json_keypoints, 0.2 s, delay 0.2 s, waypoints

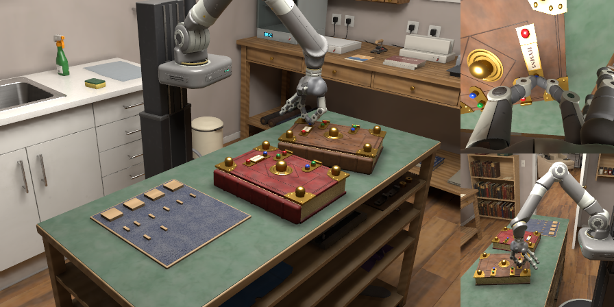R 553 99 968, 0 0 -100, -99 15 -1, 0, tips 0 -11 176, 30 115 165, 0 7 178, -30 115 165. Base. Camera 1200 -1557 1616, -48 77 -42, 85 53 0
{"arm": {"points": [552.1, 99.4, 1087.8, 562.5, 97.5, 967.8, 542.8, 100.5, 967.7], "thumb": [0.0, -11.4, 175.8], "index": [30.3, 115.0, 164.6], "middle": [0.0, 6.9, 177.5], "ring": [-30.3, 115.4, 164.5]}, "base": [0.0, 0.0, 0.000]}

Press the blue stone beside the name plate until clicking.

{"arm": {"points": [552.6, 98.2, 1069.9, 563.1, 96.8, 950.0, 542.8, 100.1, 949.9], "thumb": [0.0, 22.6, 154.8], "index": [30.3, 103.1, 172.3], "middle": [0.0, -42.1, 140.5], "ring": [-30.3, 102.5, 173.1]}}
